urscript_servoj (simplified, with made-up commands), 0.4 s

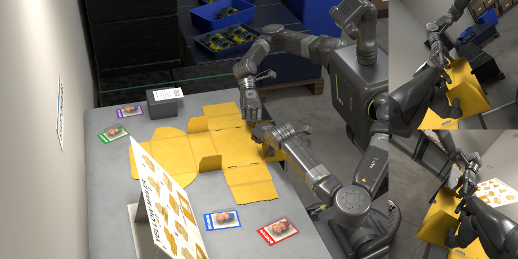R joints 81 67 -76 123 115 -46 -44, 391 -126 33, 3 29 -96, 8 95 29, 25, tips 16 19 106, 16 74 107, 6 44 74, -10 40 66, -21 39 60. L joints 73 43 -67 122 88 -51 -16, 392 1 34, 2 -29 -96, -7 95 -29, 26, tips 18 -18 107, 16 -75 108, 6 -44 74, -10 -40 66, -21 -39 60. Torso joints 168. Base. Camera 842 1309 1085, -12 -81 -58, -98 18 -5
right: servoj([1.4086, 1.1739, -1.3297, 2.1482, 2.0088, -0.8016, -0.7710])
right: rq_move(189)
right: set_thumb([0.016, 0.019, 0.106])
right: set_index([0.016, 0.074, 0.107])
right: set_middle([0.006, 0.044, 0.074])
right: set_ring([-0.010, 0.040, 0.066])
right: set_little([-0.021, 0.039, 0.060])
left: servoj([1.2756, 0.7588, -1.1691, 2.1305, 1.5402, -0.8833, -0.2834])
left: rq_move(186)
left: set_thumb([0.018, -0.018, 0.107])
left: set_index([0.016, -0.075, 0.108])
left: set_middle([0.006, -0.044, 0.074])
left: set_ring([-0.010, -0.040, 0.066])
left: set_little([-0.021, -0.039, 0.060])
set_torso([0.168])
set_base([0.000, 0.000, 0.0000])

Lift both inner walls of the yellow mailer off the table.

right: servoj([1.5070, 1.2182, -1.2715, 1.9830, 2.0770, -1.1006, -0.8403])
right: rq_move(173)
right: set_thumb([0.016, 0.015, 0.107])
right: set_index([0.016, 0.079, 0.107])
left: servoj([1.3806, 0.8661, -1.1059, 2.0391, 1.7341, -1.1061, -0.4240])
left: rq_move(171)
left: set_thumb([0.016, -0.015, 0.108])
left: set_index([0.016, -0.079, 0.108])
left: set_middle([0.006, -0.044, 0.075])
left: set_ring([-0.010, -0.040, 0.067])
left: set_little([-0.021, -0.039, 0.059])
